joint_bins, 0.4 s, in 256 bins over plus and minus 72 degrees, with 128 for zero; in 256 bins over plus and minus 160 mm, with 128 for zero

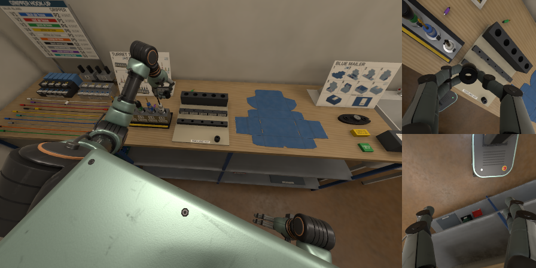R joints -36 10 135 8 -98 -82, 226 -258 47, 1 0 -100, 1 100 0, 126, tips 0 -75 146, 12 74 147, -12 74 147. L joints 28 38 101 36 -110 153, 552 427 272, 29 5 -96, 81 -55 22, 26, tips 0 22 145, 12 -20 147, -12 -21 146. Torso joints 869. Base. Head 24 57. Camera 116 30 737, 50 23 -84, 41 -91 0

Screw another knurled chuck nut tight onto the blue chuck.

128 128 128 128 128 128 255 128 128 128 128 128 128 128 128 128 127 151 127 142 124 144 22 128 128 128 128 128 128 128 128 128 128 128 128 128 128 128
